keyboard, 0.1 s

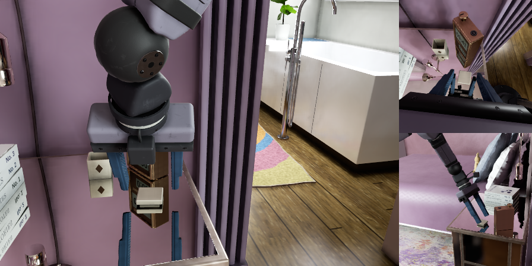R -74 272 479, -3 85 53, 100 0 7, 70. Camera 310, 1 37 93, 100 -3 0

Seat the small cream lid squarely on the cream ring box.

> f1
